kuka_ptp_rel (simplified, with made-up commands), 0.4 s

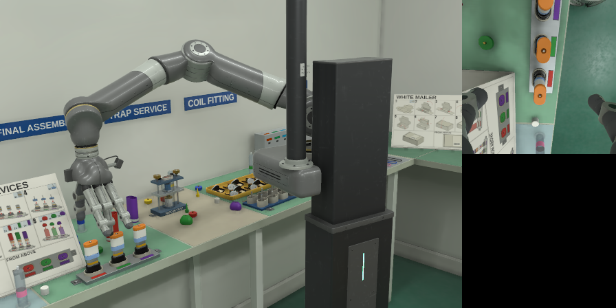R joints -50 62 56 75 -74 82 -109, 161 655 954, -2 0 -100, -97 -25 2, 133, tips 0 -80 176, 30 124 158, 0 76 178, -30 121 160. Torso joints 797. Base. Camera -1099 910 1434, 86 -46 -24, -48 -88 -3

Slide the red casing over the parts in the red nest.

PTP_REL {A1 3.16, A2 -1.63, A3 0.20, A4 3.92, A5 0.29, A6 -1.61, A7 -0.04}
GRIP(105.4)
SET_thumb({thumb_x 0.0, thumb_y 7.9, thumb_z -0.2})
SET_middle({middle_x 0.0, middle_y -15.1, middle_z 0.6})
